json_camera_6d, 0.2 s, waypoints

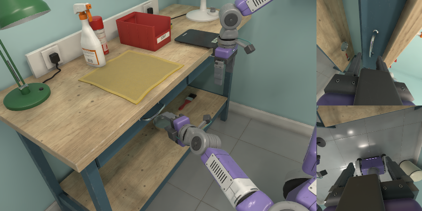R 252 -116 950, 8 79 60, 58 -53 62, 94. L 34 59 919, -47 -25 85, -23 -89 -39, 46. Camera 672, -8 -79 -60
{"right": {"position": [0.252, -0.116, 0.950], "rotation": [-0.813, -0.303, 0.498, 0.578, -0.529, 0.622], "gripper": 0.094}, "left": {"position": [0.034, 0.059, 0.919], "rotation": [-0.854, 0.374, -0.362, -0.227, -0.893, -0.388], "gripper": 0.046}}

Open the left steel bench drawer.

{"right": {"position": [0.252, -0.116, 0.950], "rotation": [-0.813, -0.303, 0.498, 0.578, -0.529, 0.622], "gripper": 0.094}, "left": {"position": [0.020, 0.054, 0.949], "rotation": [-0.818, 0.440, -0.372, -0.242, -0.848, -0.472], "gripper": 0.046}}
